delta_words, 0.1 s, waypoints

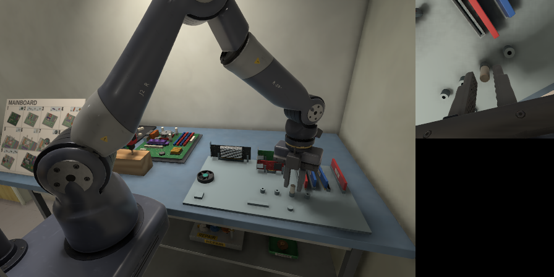R 217 374 458, 0 100 0, 81 0 -59, 24. Base. Camera 424, -3 42 91, 100 7 0

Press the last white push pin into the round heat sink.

R down 7 tipaway 0 B500500500
